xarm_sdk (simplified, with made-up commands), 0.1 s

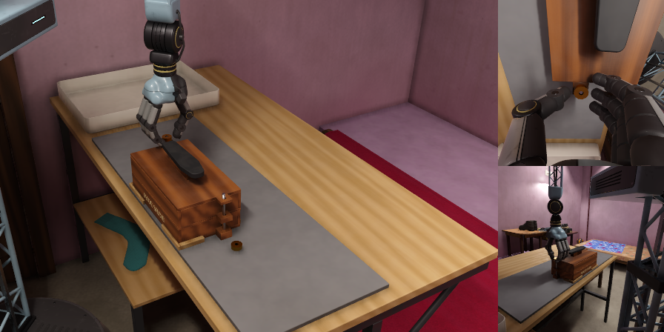R 393 338 149, -2 -2 -100, -73 -68 3, 37, tips 0 -31 176, 30 28 178, 0 29 178, -30 28 178. Camera 889 -1025 891, -16 85 -51, 98 20 2
arm.set_servo_cartesian([392.8, 337.9, 148.7, 178.0, -0.1, -47.1])
arm.set_gripper_position(204)
arm.move_thumb(0.0, -31.0, 176.0)
arm.move_index(30.3, 28.2, 178.0)
arm.move_middle(0.0, 29.0, 178.1)
arm.move_ring(-30.3, 28.4, 178.0)

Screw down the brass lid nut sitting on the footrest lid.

arm.set_servo_cartesian([392.8, 337.9, 148.7, 178.0, -0.1, -47.3])
arm.set_gripper_position(168)
arm.move_thumb(0.0, -26.0, 176.0)
arm.move_index(30.3, 23.6, 178.0)
arm.move_middle(0.0, 24.5, 178.1)
arm.move_ring(-30.3, 23.9, 178.0)
